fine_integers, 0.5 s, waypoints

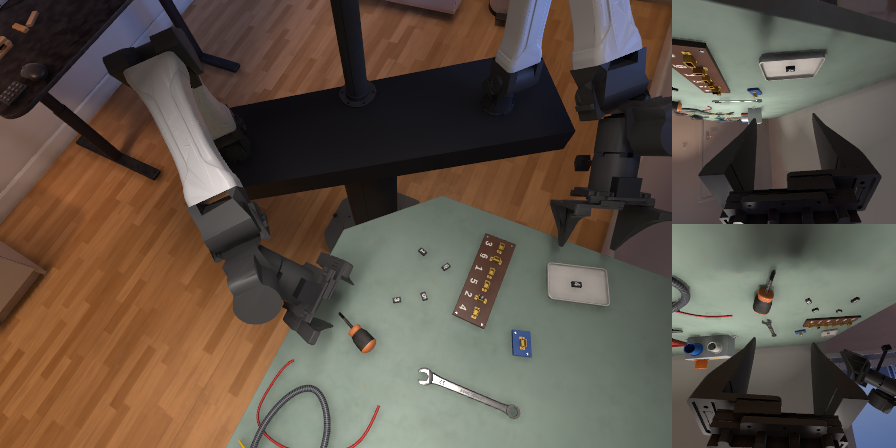R 470 -90 115, 32 66 -68, -81 56 16, 75. L 420 336 103, 80 -19 -57, 23 97 0, 75. Camera 610 -7 738, -41 -10 -90, 10 98 -16
46951,-8964,11537,-10449,21797,6514,7457,42036,33627,10297,2507,21634,-1364,7500

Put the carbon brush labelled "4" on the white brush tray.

46941,-8941,11515,-10457,21799,6520,7457,41689,33660,10643,2496,21600,-1355,7500
